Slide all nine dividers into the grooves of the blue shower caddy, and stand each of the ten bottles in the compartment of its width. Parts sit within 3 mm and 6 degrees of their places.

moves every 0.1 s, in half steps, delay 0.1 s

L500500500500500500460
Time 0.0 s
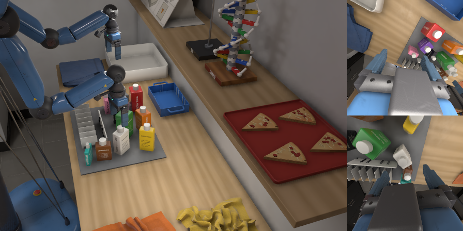C537 R448735561500600500557500418094e377701533 L429712672500600500557500417094e359677641

L493506495500504500460
L482518491500510498460
L462528480503516493500
L440532470508524487460
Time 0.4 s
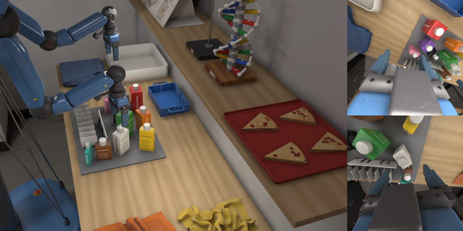C537 R448736561500600500557500418094e377701533 L426715670501600500552500415073e357679640

L421528463510526484460
L409516463511524482469
L403508464511524484500
L399508464510524488500
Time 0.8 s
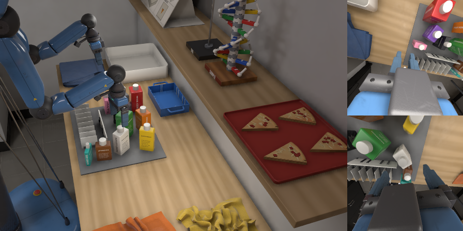C537 R448736561500600500557500418094e377701533 L408720662515599507535501406020e337694631

L399510466509524494500
L399512468508524499500
L398518471505526503500
L396526473502526510500
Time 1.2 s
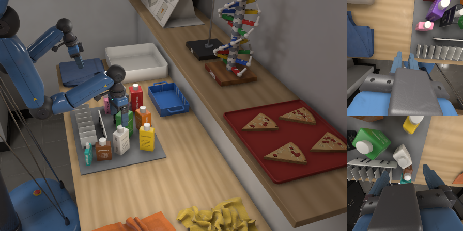C537 R448736561500600500557500418094e377701533 L386722655521597510517506402020e312702621

L394536475499524516500
L397544479497524521500
L404548482493524521500
L408550485491522520500
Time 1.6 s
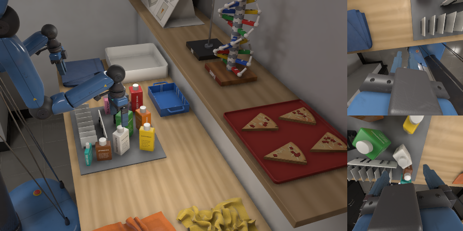C537 R448735561500600500557500418094e377701533 L363730650510599506497506400020e294702612

L421544489492518515500
L438534492496514511500
L459522495499510506500
L475512496500506502500
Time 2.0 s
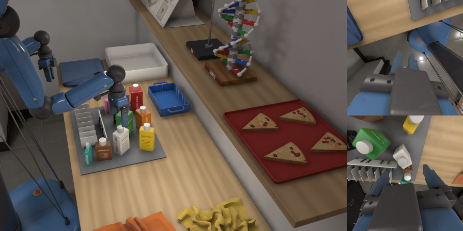C537 R448736561500600500557500418094e377701533 L347739648501600500484500401020e284700604

L488504500
hold
L500500500
hold
hold
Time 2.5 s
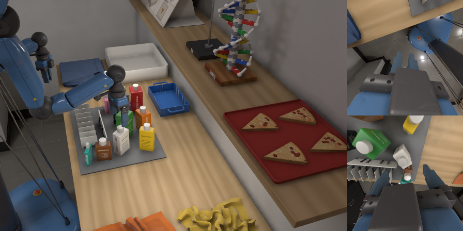C537 R448736561500600500557500418094e377701533 L345740647501600500482500402020e281699601

B500500498
B501501491
B502502481
B503503472
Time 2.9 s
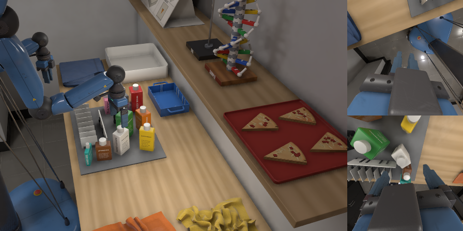C537 R448735558500600500555500417094e377701532 L346740647501600500480501402020e282699602

B505503464
B506504456
B506505449
B507506442
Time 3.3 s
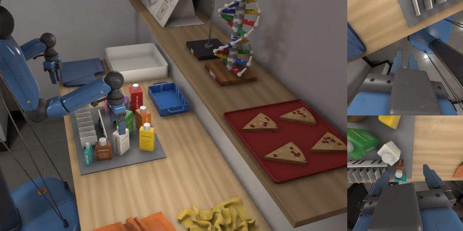C537 R448736545500600500545500411094e374701528 L358740645501600500468500405020e287699608

B508506436
B508506431
B508506427
B509507423
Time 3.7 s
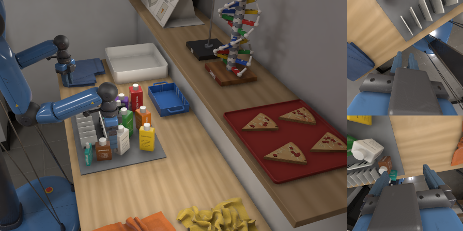C537 R443735523500600500526500403094e368701521 L375740639501600500450500413020e298699616

B510508422
B510508421
B510507420
B510507421
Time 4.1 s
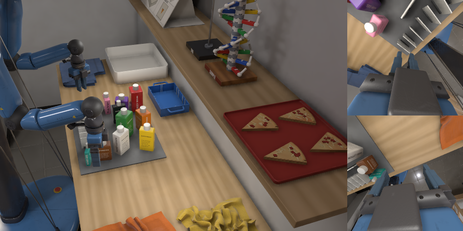C537 R432736498500600500502500400094e359701515 L395740627501600500431500428020e314699624

B510507423
L500500498500502502500 B509507426
B508506430
L500498500500500500500 B507506436
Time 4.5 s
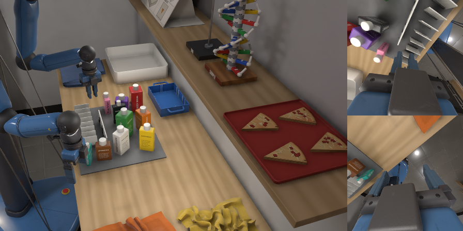C537 R417736477500600500478500402094e349701510 L410740612500600500415500447020e332699627

B507505442
B506505448
B505504455
B504504464
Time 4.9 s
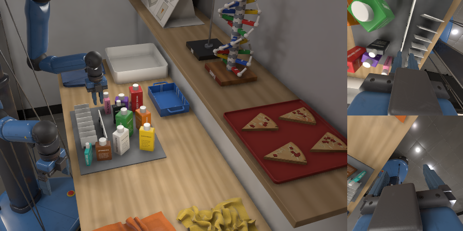C537 R402736464500600500462500408094e341701509 L419740598500600500407500462020e345699626

B504503472
L498500502 B503502481
B501501490
hold
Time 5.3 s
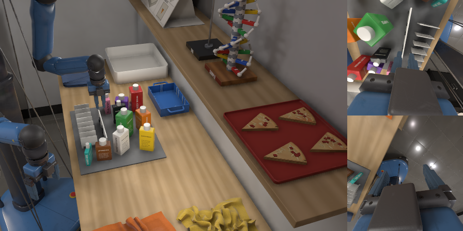C537 R395736460500600500455500411094e337701509 L422740592500600500405500469020e351699625

hold
hold
hold
hold
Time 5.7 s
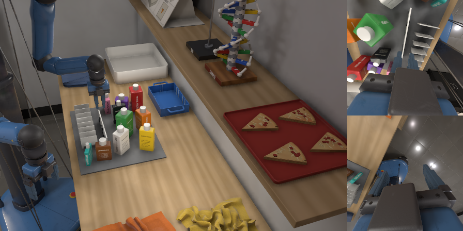C537 R395735460500600500455500411094e336701509 L422740592500600500405500470020e352699625

hold
R500510500e500510500 L500510500e500510500
R500526500e500526500 L500526500e500526500
R498540500e500538500 L498540500e500538500
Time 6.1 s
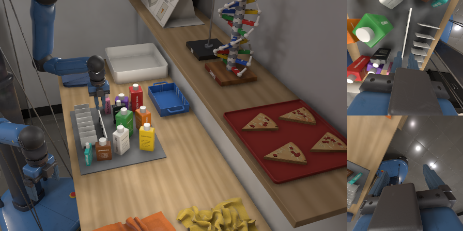C537 R395737460500600500455500411094e336702509 L422742592500600500405500470020e352700625

R500548500e498542502 L500548500e498542500
R500548500e498542502 L500548500e498540500
R500542500e500540500 L500542500e500540500
R500530500e502540498 L500530500e502540500
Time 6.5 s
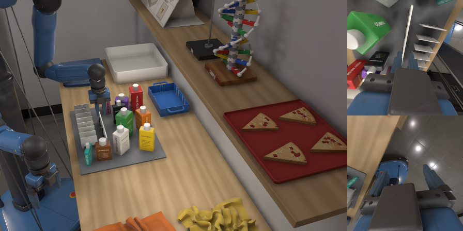C537 R395748460500600500455500411094e336711509 L422753592500600500405500470020e351709626

R500512500e504526497 Le504528499
hold
hold
hold
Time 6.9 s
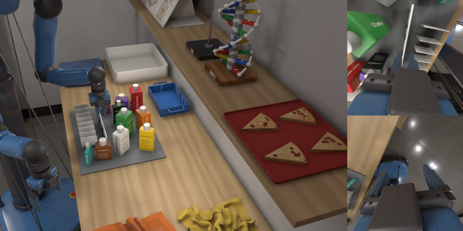C537 R395750460500600500455500411094e337716509 L422755592500600500405500470020e352715625

hold
L501512504
L501524508
L499544506500498500500
L500558502
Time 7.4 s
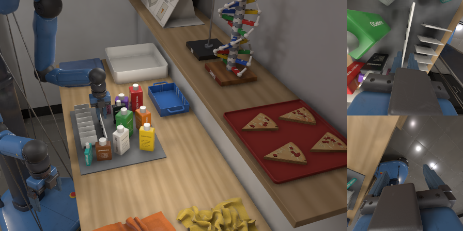C537 R395750460500600500455500411094e337716509 L422758593500600500405500470020e351714625

L500554500
L500542500
L500522500
hold
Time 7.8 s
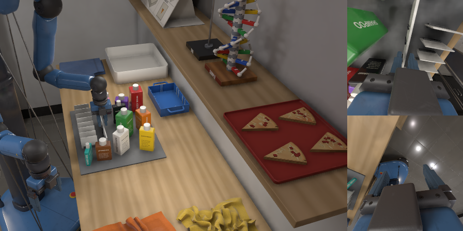C537 R395750460500600500455500411094e337716509 L422769593500600500405500469020e349714626

hold
L500500500500500500480
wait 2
L500500500
hold
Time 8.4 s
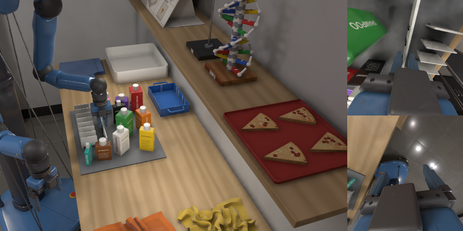C537 R395750460500600500455500411094e337716509 L422770593500600500405500469020e349714626

hold
hold
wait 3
L500484500
L500462500
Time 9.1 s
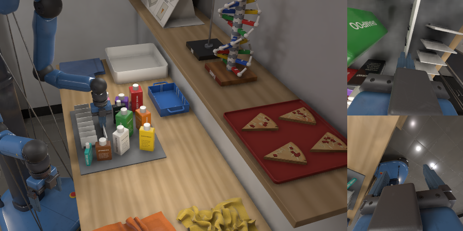C537 R395751460500600500455500411094e337716509 L422770593500600500405500469004e349714626

L501434496497500496500
L504410487497500492500
L513398480494500489500
L522396474491500483500
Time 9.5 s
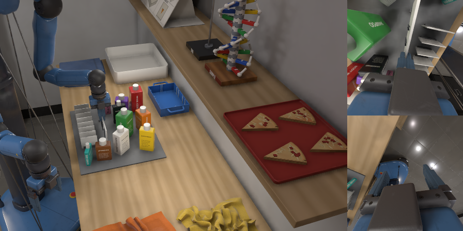C537 R395750460500600500455500411094e337716509 L422757592503600499405502469004e350714626

L537404478490500479500
L551414489490500477500
L564428509492498477500
L575442526496498476500
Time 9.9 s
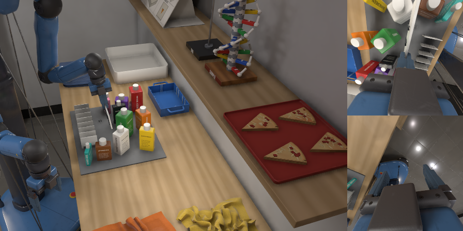C537 R395751460500600500455500411094e337716509 L430735587518598492406514468004e357716623

L583458545501498480500
L587470558505498483500
L588480566508498487500
L587488571511498490500
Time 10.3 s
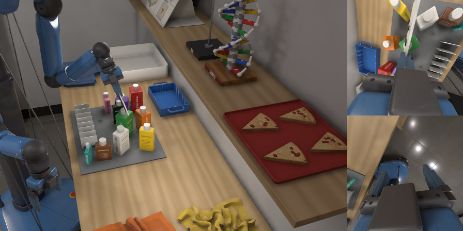C537 R395750460500600500455500411094e337716509 L448725596532594491410528467004e366717617

L586494575511498492500
L582498575509496494500
L578504578510496498500
L576508578511498502500
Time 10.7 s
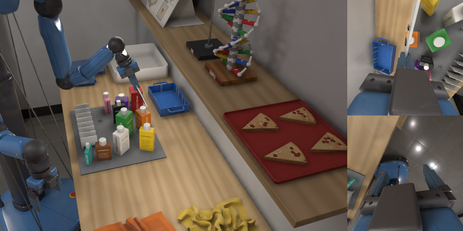C537 R395751460500600500455500411094e337716509 L467724612538593498412535467004e381717615

L574510579509498505500
L572514581507498507500
L569520582506498511500
L563526583503498516500
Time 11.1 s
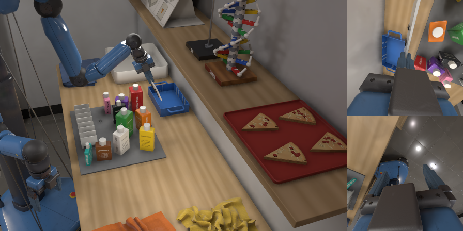C537 R395751460500600500455500411094e337716509 L483726630534594504411534468004e397714618

L554534582499500520500
L548542581498500525500
L540552580496500527500
L531560578496500527500
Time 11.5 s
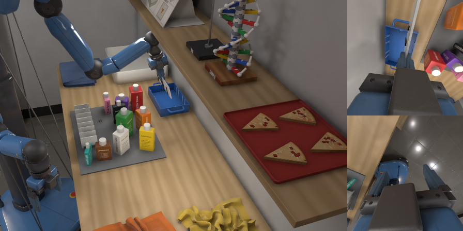C537 R395751460500600500455500411094e337716509 L496733648519598504407520468004e414707626

L524568571495500521500
L518568560495500517500
L512560547498500511500
L508550535499500504500
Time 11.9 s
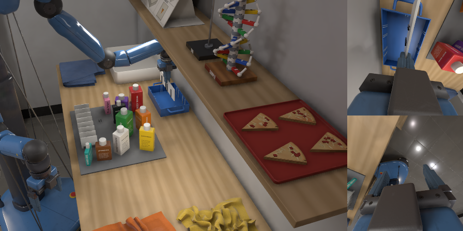C537 R395751460500600500455500411094e337716509 L502747664502600500405502468004e426698635

L505534519
L504518510
L499508504
L498502500
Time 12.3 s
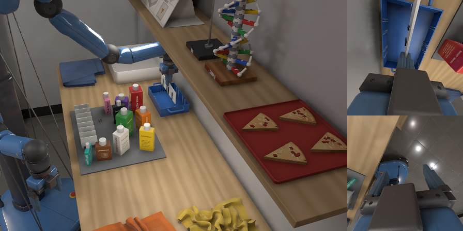C537 R395750460500600500455500411094e337716509 L504755670500600500405500468004e430694639

hold
hold
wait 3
L500502498504500501500
L501506496509500503500
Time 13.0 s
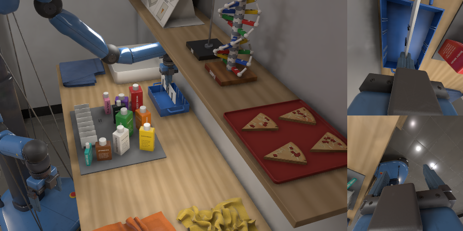C537 R395751460500600500455500411094e337716509 L503755670500600500405500468004e430694639

L499510496507500503500
L500510498
L502508498
L502506498
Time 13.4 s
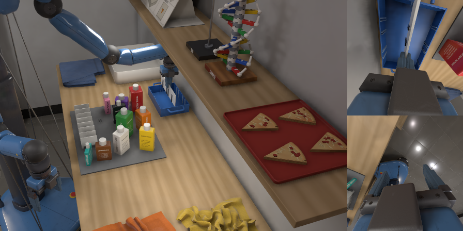C537 R395751460500600500455500411094e337716509 L503757669499600504405500467004e430694638

L500506498
L500506498
L500508498
L500510500
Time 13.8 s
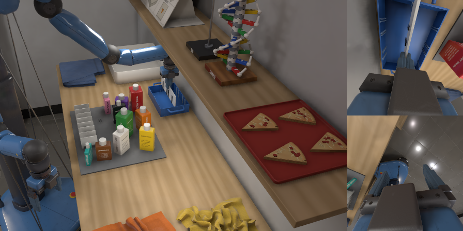C537 R395750460500600500455500411094e337716509 L504759669499600504405500467004e430694637

hold
hold
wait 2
L500498498
hold
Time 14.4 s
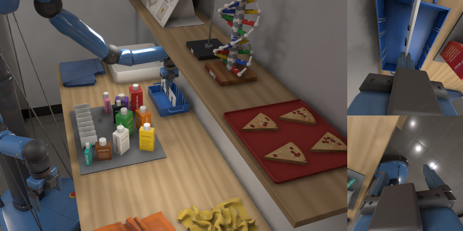C537 R395750460500600500455500411094e337716509 L504761669499600504405500467004e430694638

L500498498
L500498498498500498500
hold
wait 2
L498510500496500501500
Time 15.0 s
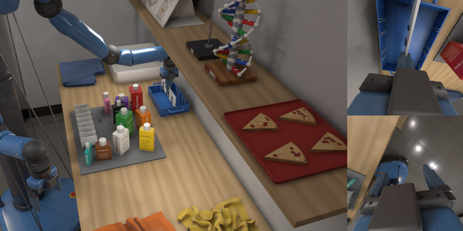C537 R395750460500600500455500411094e337716509 L504760669499600504405500467004e430694638

L498522502494500499500
L498530502
L498530502498500498500
L498526502
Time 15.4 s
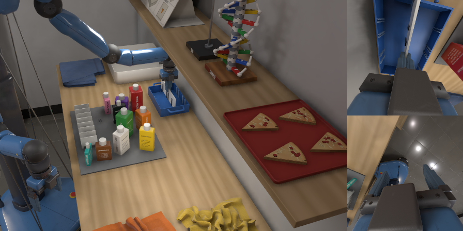C537 R395750460500600500455500411094e337716509 L503765669500600501406500467004e431693639

L500522502
L500514500
L498508500500500500516
L500504500
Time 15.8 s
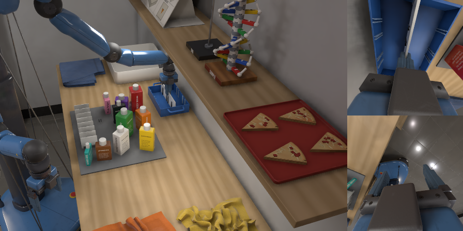C537 R395751460500600500455500411094e337716509 L503770670500600500406500467004e432692639

L500500500
hold
hold
hold
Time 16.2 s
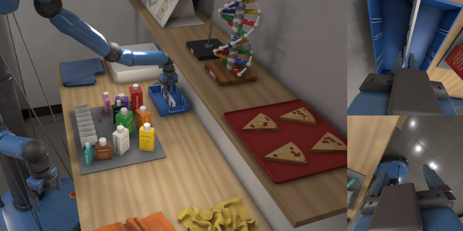C537 R395751460500600500455500411094e337716509 L503771670500600500406500467020e432692640

L500484500
L498464500
L493448495498494500500
L488440488498488498500
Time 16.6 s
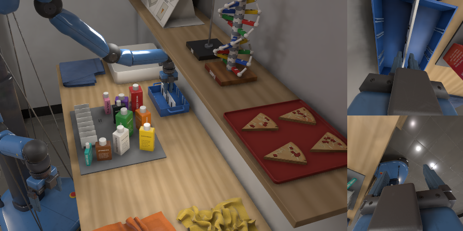C537 R395751460500600500455500411094e337716509 L503765670500600500406500467020e431693639

L471440472498480498500
L452450455496474499500
L437462440493468497500
L429472429493466497494
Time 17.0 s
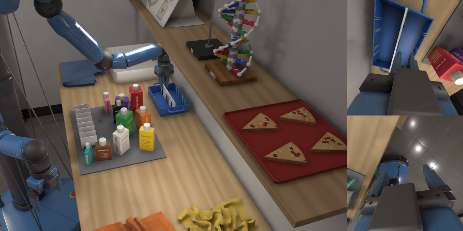C537 R395751460500600500455500411094e337716509 L496753662502600498413501451020e422701635

L424482422493466497500
L424488420493468497500
L426490419494468499500
L427492417494468499500
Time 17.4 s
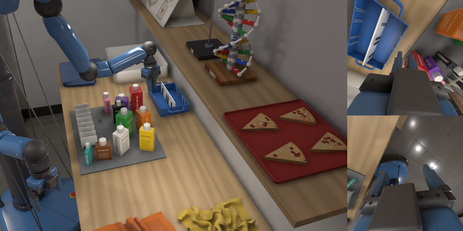C537 R395751460500600500455500411094e337716509 L479749645507600494428501431014e404712626

L431492414495468497500
L433492414495470495500
L433492414495470495500
L433490414495468497500
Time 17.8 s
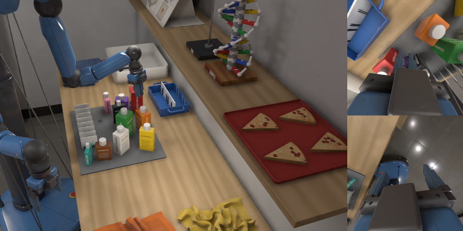C537 R395751460500600500455500411094e337716509 L464747627512599494446501416014e386717618

L431492416497468496500
L428494421497468494500
L421496428495466495500
L413498440497464494500
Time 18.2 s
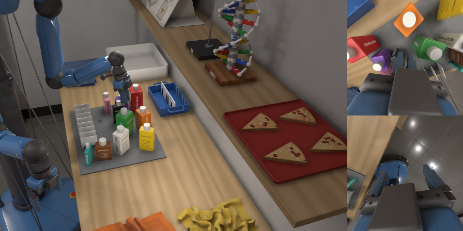C537 R395751460500600500455500411094e337716509 L448745609517598495468501405014e367717615

L404504459497466492500
L399510480497466492500
L397518503499468494500
L398522521499470494500
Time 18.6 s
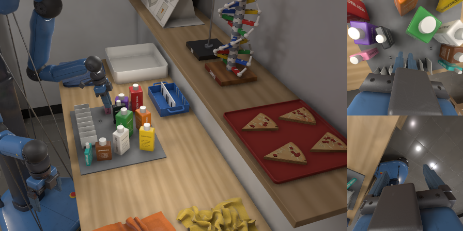C537 R395751460500600500455500411094e337716509 L427746602523597499494501400014e343712623

L402526535499470494500
L408532542499472496500
L416540545499474496500
L428544541501476496500
